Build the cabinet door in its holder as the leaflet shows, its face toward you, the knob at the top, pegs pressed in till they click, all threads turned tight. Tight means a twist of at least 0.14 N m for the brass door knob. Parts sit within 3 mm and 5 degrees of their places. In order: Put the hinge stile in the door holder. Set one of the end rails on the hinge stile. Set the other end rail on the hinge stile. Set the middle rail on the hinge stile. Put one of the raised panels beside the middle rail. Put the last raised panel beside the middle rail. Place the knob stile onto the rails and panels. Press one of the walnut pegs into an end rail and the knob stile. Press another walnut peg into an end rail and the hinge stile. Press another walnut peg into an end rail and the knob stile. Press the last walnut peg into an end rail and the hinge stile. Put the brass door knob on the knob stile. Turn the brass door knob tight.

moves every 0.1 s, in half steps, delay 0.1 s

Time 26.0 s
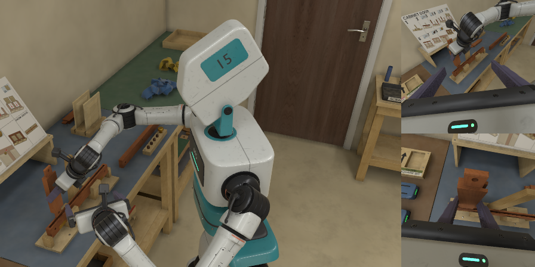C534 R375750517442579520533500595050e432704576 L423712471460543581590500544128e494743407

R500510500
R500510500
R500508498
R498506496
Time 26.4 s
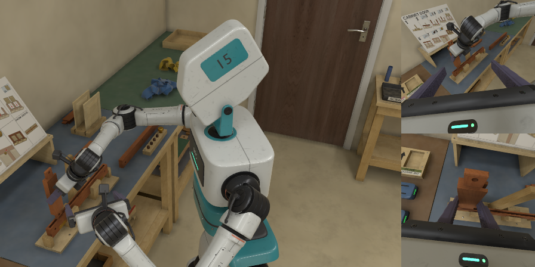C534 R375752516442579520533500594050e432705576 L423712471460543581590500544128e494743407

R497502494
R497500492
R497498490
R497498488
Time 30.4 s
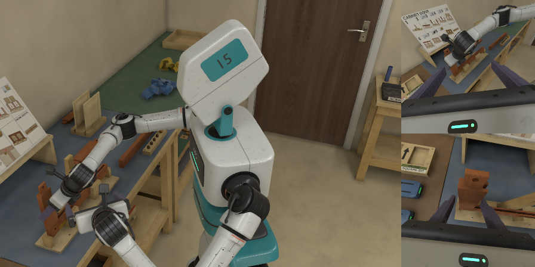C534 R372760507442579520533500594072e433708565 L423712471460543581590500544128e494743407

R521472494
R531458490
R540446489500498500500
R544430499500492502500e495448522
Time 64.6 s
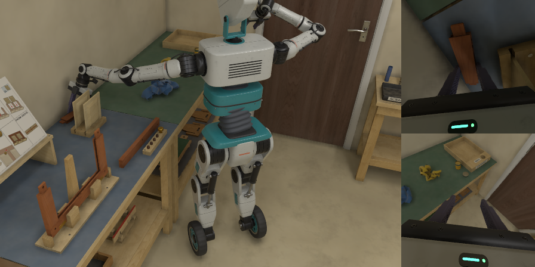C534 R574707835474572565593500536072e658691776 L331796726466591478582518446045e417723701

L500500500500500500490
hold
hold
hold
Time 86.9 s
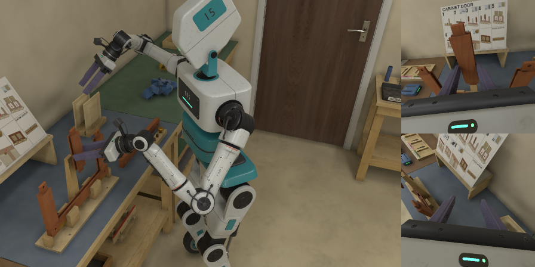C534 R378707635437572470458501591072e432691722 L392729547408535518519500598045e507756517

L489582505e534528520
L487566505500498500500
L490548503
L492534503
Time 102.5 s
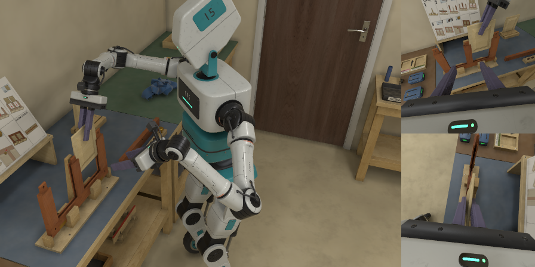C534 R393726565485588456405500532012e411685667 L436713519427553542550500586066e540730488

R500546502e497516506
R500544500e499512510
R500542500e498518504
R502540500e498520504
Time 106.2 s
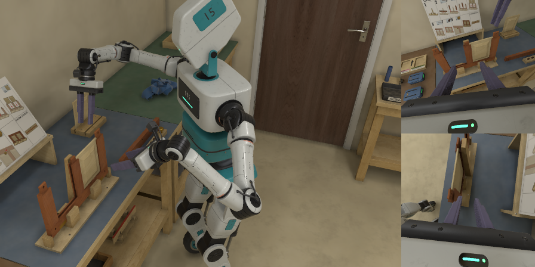C534 R385728603496592460406510532034e417690699 L436713519427553543550500586066e540729488

R478518602497498494500
R476518600495500493500
R476518602495500495500
R476518602494498497500
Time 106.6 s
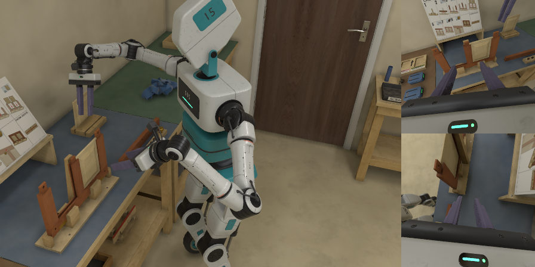C534 R381731623501590457406515530034e422694710 L436713519427553543550500586066e540729488

R476518600492498497500
R474516600492500499500
R474516600492500501500
R474514600492500501500
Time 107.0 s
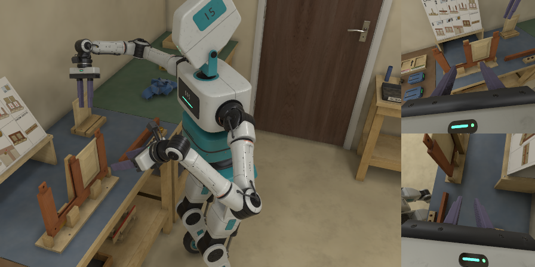C534 R375735646502588452406518529034e431697722 L436713519427553543550500586066e540729488

R472514601492500503500
R470514601489502505500
R470512599489502505500
R470512599491500507500
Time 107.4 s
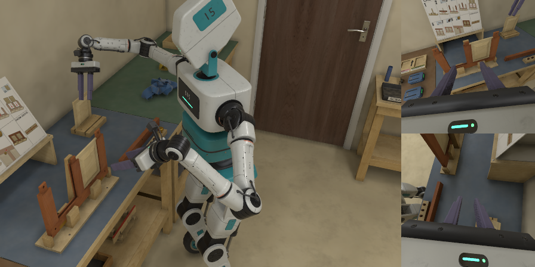C534 R369738668500583445406519527034e439698729 L436713519427553543550500586066e540729488

R472514599491502509500
R476510602491502511500
R482506603490502515500
R486506599490504517500
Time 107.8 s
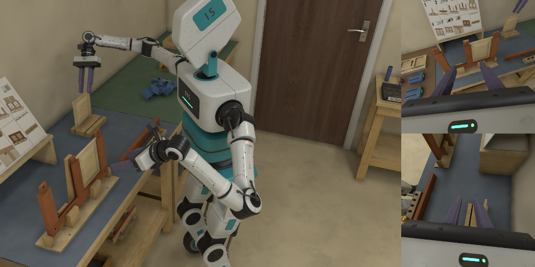C534 R363741691495578438405515527034e441699730 L436713519427553542550500586066e540729488

R489512593492504517500
R485520573494504519500
R482528552493506521500
R485530528496506518500
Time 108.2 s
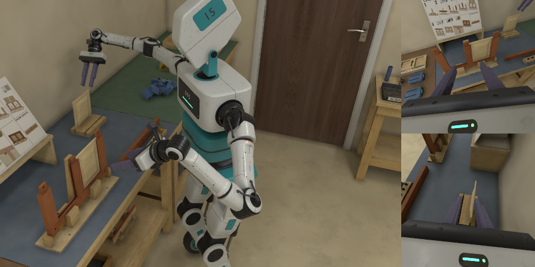C534 R360743710483572433404504529034e443700732 L436713519427553542550500586066e540729488

R489526509499504512500
R494516499
R498506498500500502500
hold
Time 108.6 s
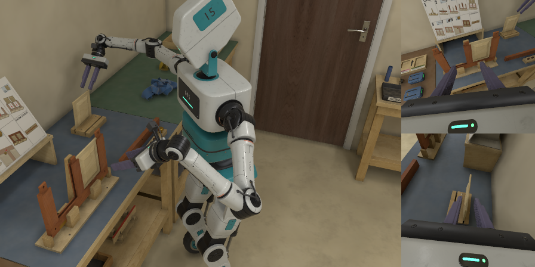C534 R357749714474568432405495531034e445701733 L436713519427553542550500586066e540729488

R500500500
hold
hold
R499506494
R500514486500502500500
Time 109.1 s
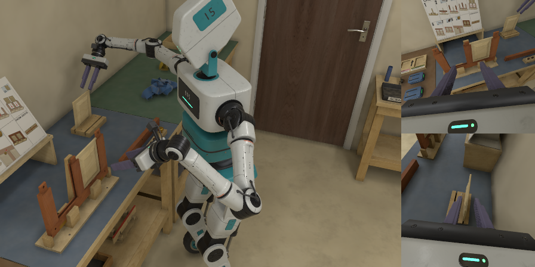C534 R357749714474568431405495531034e445701733 L436713519427553542550500586066e540729488

R496524479
R495528473
R488536464
R484538462
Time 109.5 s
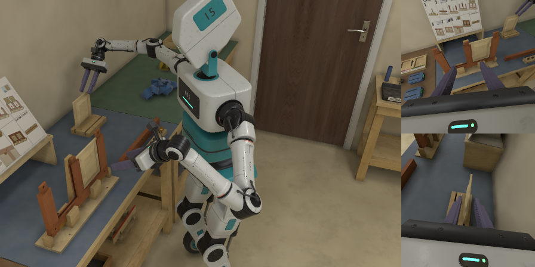C534 R357753709473568432405495532034e447701734 L436713519427553542550500586066e540729488

R484538462
R488536466
R489530471
R490522479
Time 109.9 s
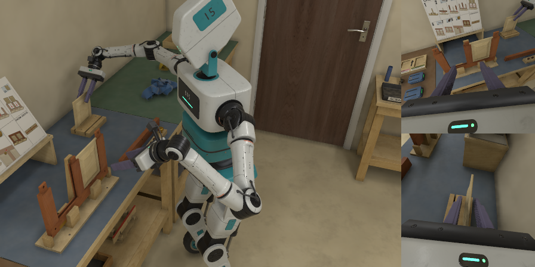C534 R353762701473568432405495532034e444703732 L436713519427553542550500586066e540729488

R494516485
R495510489
hold
hold
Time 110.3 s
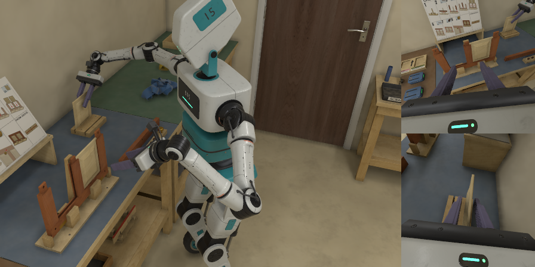C534 R352766697473568432405495532034e443705731 L436713519427553542550500586066e540729488

R500500500
hold
R500500500502500500466
hold
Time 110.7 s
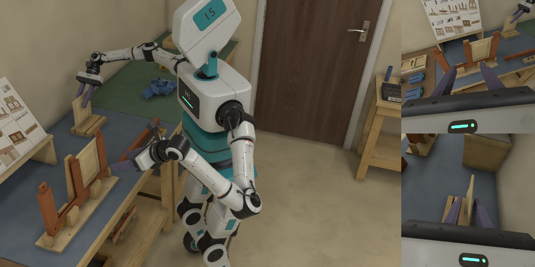C534 R352766697473568432405495532034e442705731 L436713519427553542550500586066e540729488

hold
hold
hold
hold
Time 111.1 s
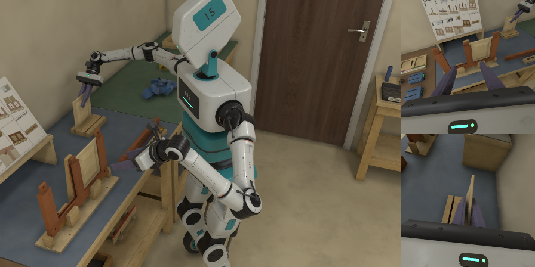C534 R352766697473569432405495532012e443704731 L436713519427553542550500586066e540729488

hold
hold
R500482500
R502464498500500500500
R505444489497500496500
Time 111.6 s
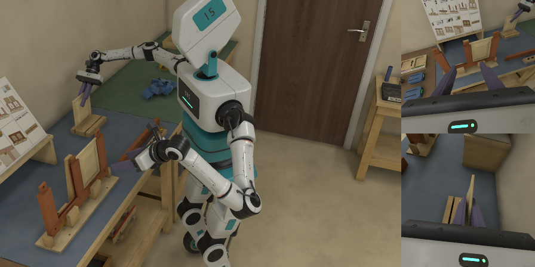C534 R352763697473569432405495532012e443704732 L436713519427553542550500586066e540729488

R505436472495500493500
R505438444495498491500
R502446416495496489500
R496458401495498489500
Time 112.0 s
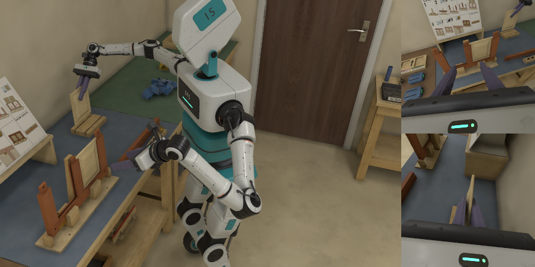C534 R353750688478568430405501532012e443702732 L436713520427553542550500586066e540729488

R492468394495498491500
R490472394495498493500
R492472394497498494500
R500466395498498496500e469494474
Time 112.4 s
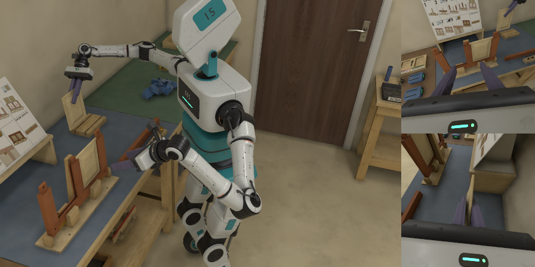C534 R351743665484567428405509530012e437703727 L436713519427553542550500587066e540729488

R508462398498498496500e475490477
R512460399498500496500
R514460399498500496500
R514458399500498496500
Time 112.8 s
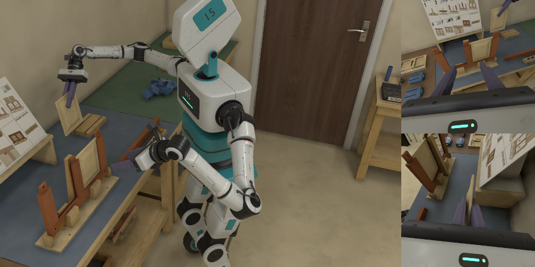C534 R353734639487568427405513529012e429701720 L436713519427553542550500586066e540729488

R514458399
R516460397
R516460399498500498500
R516460399
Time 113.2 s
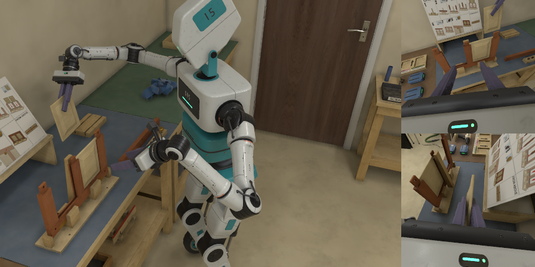C534 R356726619489568428405514528012e424700713 L436713519427553542550500587066e540729488

R516460399500498498500
R518460399e469468438
R516460399502500500500e474468434
R516460401 L502500500
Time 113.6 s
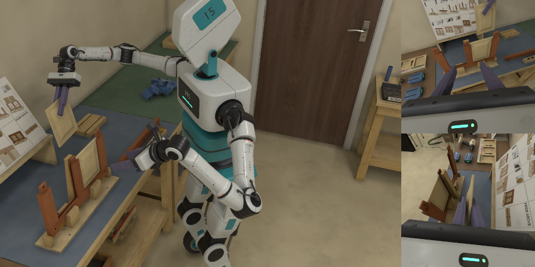C534 R360717597490569428405515527012e416695699 L436713519427553542550500587066e540729488

R518462401
R518458399500500502500
R520460400502500502500
R522460400502502502500
